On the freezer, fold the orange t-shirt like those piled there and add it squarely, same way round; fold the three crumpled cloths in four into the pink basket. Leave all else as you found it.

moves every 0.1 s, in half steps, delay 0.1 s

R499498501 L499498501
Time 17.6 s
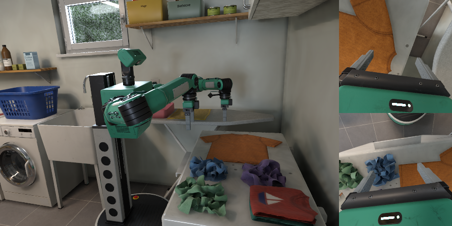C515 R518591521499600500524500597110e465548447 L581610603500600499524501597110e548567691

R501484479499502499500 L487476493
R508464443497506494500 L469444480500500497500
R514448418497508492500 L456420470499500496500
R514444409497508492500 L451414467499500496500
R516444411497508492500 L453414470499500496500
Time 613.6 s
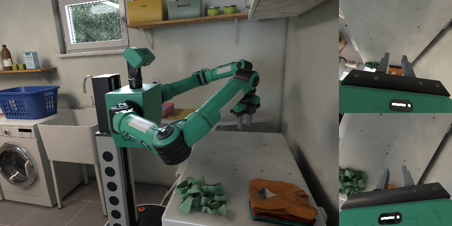C515 R570581476509594532590478538033e495570416 L600578570489588455597500475033e555551669

R449506421500470489500 L489494531489500503500
R446514421499468487500 L487496533489500503500
R445516419499468487500 L486494531489500503500
R443516421500466486500 L484494533489500503500
R445516419500466486500e421508475 L484496533489500503500
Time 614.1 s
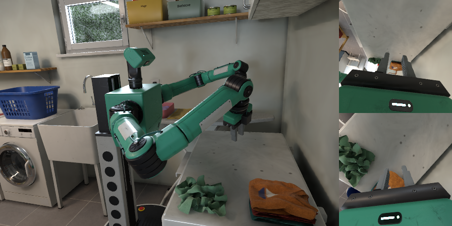C515 R556584455510593535573469561033e476574406 L597576578487583446597500475033e550556678

R445516419500468486500e418502477 L484496533489500503500
R445516419500468486500 L487494533489500503500
R445518419497466486500 L487494533489502503500
R445516419497466486500 L486494531489502503500e476506527
R445516419499466487500 L486494534489500503500e475506528
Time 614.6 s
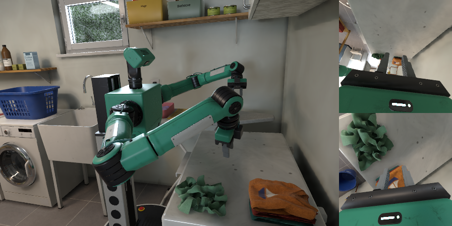C515 R542589434511592538547461579033e454575401 L594576586484577438597500475033e544560687

R443516421500466486500 L486494534489500503500
R448514428500468486500 L486494531489500503500
R466510452 L490498521
R486502483499492499500
L500500500499500501500
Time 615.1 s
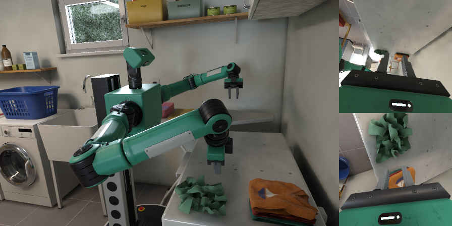C515 R531592417511590542523457587033e438574400 L591575593483571432597500475033e537562694

L500500500
hold
R497498503
hold
R500500500 L500500500
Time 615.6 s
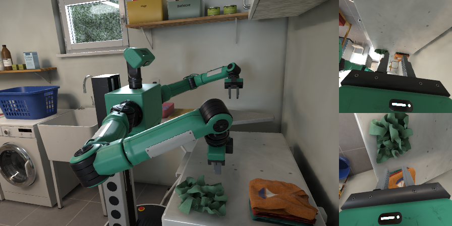C515 R531592417510591541522458588033e438574400 L592575593482571431597500475033e538562694

R501500501
L500500500
R499500501 L499500501
hold
hold
R504514533489506503500
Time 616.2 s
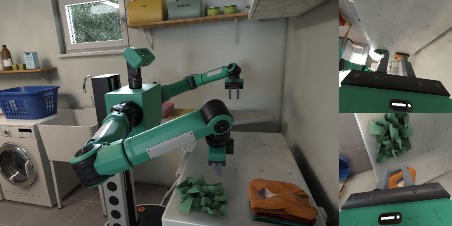C515 R532593417510591541522458588033e439575400 L592575593482571431597500475033e538562694

R510530564477510506503
R513536581472512508500
R513534581472512511500
R513536581473512510500
R513538578473512510500e565510506
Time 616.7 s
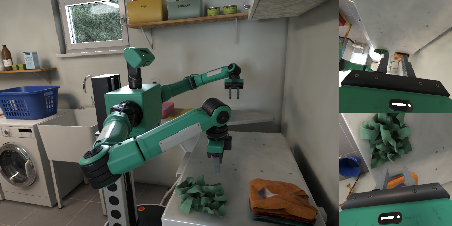C515 R535601434506598520533479592036e445576400 L592575593482571431597500475033e538562694

R511536576472512508500
R510534575475510508503
R507540558483506506500
R503546537
R500550523
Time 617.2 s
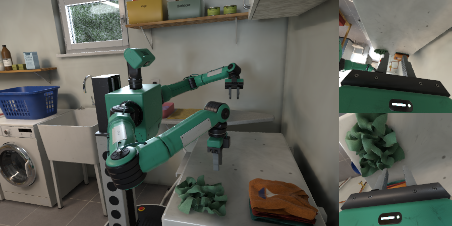C515 R538612451500600499541501591039e461580402 L592575593482570431597500475033e538563694

R500550520
R501550524
R501546524
R500530514
R499510504
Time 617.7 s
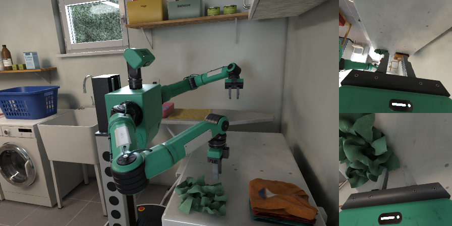C515 R538624457500600500541500591039e464584403 L592575593482571431597500475033e538563694

hold
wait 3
R499498499
R500498497
hold
hold
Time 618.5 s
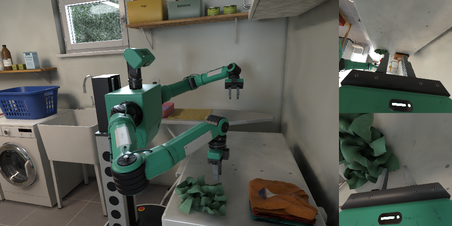C515 R538625457500600500541500591039e464585403 L592575593482571431597500475033e538563694

hold
R499500504487498504497
R499504507476496507500
R501504510470496510500e561490518
R501504510470496510496e562476520
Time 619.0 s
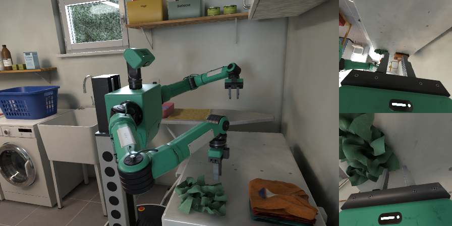C515 R539626457497599489539511591036e468585405 L592575593482571431597500475033e538563694

R500502508469494508500e561470521
R499502510469494508500e559474523
R500502508470494510500e559474525
R500504508469494511496e561472527
R501502510469494511500e564466533
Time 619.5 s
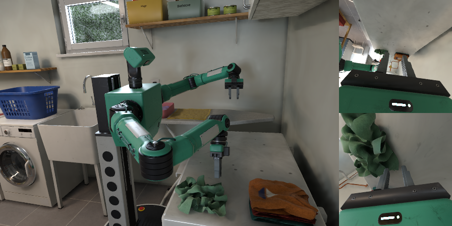C515 R539627459489592462533539586028e483579410 L592575593482571431597500475033e538562694

R501500510470494510500e562452534 Le504502496
R501500510472494508500e561436538
R500504508470496510500e562438545
R500506503473496510500e555450544
R496516496476494510500e545470540
